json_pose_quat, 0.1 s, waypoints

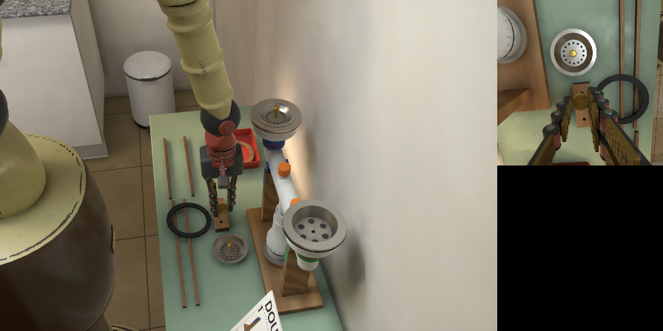R 455 93 94, 0 0 -100, -100 4 0, 22. Camera 351 -675 1011, 15 69 -71, 98 -19 2
{"arm": {"position": [0.455, 0.093, 0.094], "rotation": [0.001, -0.691, 0.722, 0.000], "gripper": 0.022}}

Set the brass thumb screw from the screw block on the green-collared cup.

{"arm": {"position": [0.482, 0.032, 0.195], "rotation": [-0.004, -0.754, 0.656, 0.002], "gripper": 0.013}}
